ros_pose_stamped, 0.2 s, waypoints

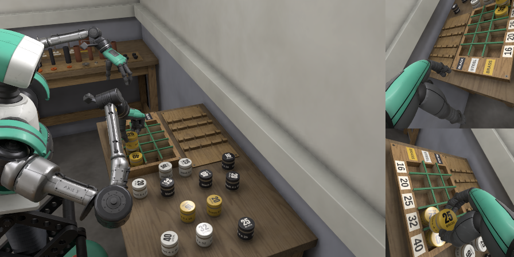R 403 -3 993, -1 -1 -100, 70 71 -1, 40, tips 15 19 124, 24 73 125, 7 74 125, -10 42 56, -22 42 51. L 426 392 1041, -2 0 -100, -71 70 1, 93, tips 15 7 124, 24 -101 126, 7 -101 125, -10 -40 66, -21 -39 60. Base. Camera 280 -1004 1642, 29 80 -54, 94 -34 -1
right_pose: {position: {x: 0.4028, y: -0.0034, z: 0.9932}, orientation: {x: -0.378, y: -0.926, z: 0.005, w: 0.003}}
right_gripper: {position: 0.0397}
right_thumb: {thumb_x: 0.0153, thumb_y: 0.0189, thumb_z: 0.1242}
right_index: {index_x: 0.0241, index_y: 0.0733, index_z: 0.1253}
right_middle: {middle_x: 0.0066, middle_y: 0.0739, middle_z: 0.1252}
right_ring: {ring_x: -0.0104, ring_y: 0.0420, ring_z: 0.0560}
right_little: {little_x: -0.0218, little_y: 0.0416, little_z: 0.0512}
left_pose: {position: {x: 0.4260, y: 0.3918, z: 1.0407}, orientation: {x: 0.388, y: -0.922, z: -0.003, w: 0.007}}
left_gripper: {position: 0.0933}
left_thumb: {thumb_x: 0.0148, thumb_y: 0.0073, thumb_z: 0.1243}
left_index: {index_x: 0.0241, index_y: -0.1012, index_z: 0.1256}
left_middle: {middle_x: 0.0065, middle_y: -0.1008, middle_z: 0.1255}
left_ring: {ring_x: -0.0097, ring_y: -0.0402, ring_z: 0.0660}
left_little: {little_x: -0.0214, little_y: -0.0387, little_z: 0.0596}
base: {forward: 0.0000, left: 0.0000, turn_left: 0.000}

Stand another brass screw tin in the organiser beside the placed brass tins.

right_pose: {position: {x: 0.4042, y: 0.0472, z: 0.9909}, orientation: {x: -0.378, y: -0.926, z: 0.003, w: 0.002}}
right_gripper: {position: 0.0248}
right_thumb: {thumb_x: 0.0170, thumb_y: 0.0394, thumb_z: 0.1194}
right_index: {index_x: 0.0228, index_y: 0.0627, index_z: 0.1233}
right_middle: {middle_x: 0.0063, middle_y: 0.0631, middle_z: 0.1222}
right_ring: {ring_x: -0.0107, ring_y: 0.0423, ring_z: 0.0558}
right_little: {little_x: -0.0214, little_y: 0.0415, little_z: 0.0511}
left_pose: {position: {x: 0.4257, y: 0.3918, z: 1.0407}, orientation: {x: 0.388, y: -0.922, z: -0.002, w: 0.007}}
left_thumb: {thumb_x: 0.0149, thumb_y: 0.0074, thumb_z: 0.1239}
left_index: {index_x: 0.0241, index_y: -0.1011, index_z: 0.1256}
left_middle: {middle_x: 0.0064, middle_y: -0.1013, middle_z: 0.1248}
left_ring: {ring_x: -0.0097, ring_y: -0.0403, ring_z: 0.0657}
left_little: {little_x: -0.0212, little_y: -0.0386, little_z: 0.0597}
base: {forward: 0.0000, left: -0.0001, turn_left: 0.000}
